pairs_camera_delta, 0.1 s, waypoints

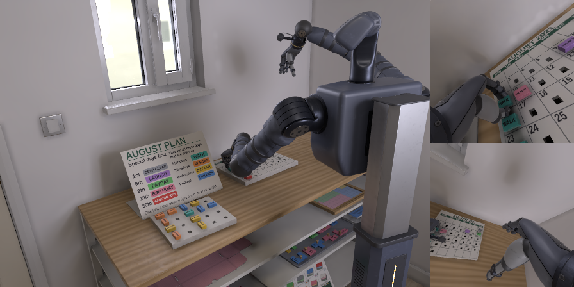R 347 -340 1549, 6 94 34, -29 -31 90, 96, tips 15 -12 123, 21 106 124, 4 106 125, -13 107 122, -28 104 102. L 87 126 1707, 2 92 39, 61 30 -74, 20, tips 14 -29 124, 24 -64 126, 6 -65 125, -10 -43 56, -22 -41 51. Base. Camera 745, -6 -94 -34

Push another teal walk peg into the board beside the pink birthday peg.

R: position x=+0 y=+0 z=+0 | L: position x=-1 y=-4 z=-2 rotation rx=+0.0 ry=+0.1 rz=+0.0 grip=+3 thumb thumb_x=+0 thumb_y=+2 thumb_z=+0 index index_x=+0 index_y=-2 index_z=+0 middle middle_x=+0 middle_y=-2 middle_z=+0 ring ring_x=+0 ring_y=+1 ring_z=+0 little little_x=+0 little_y=+0 little_z=+0
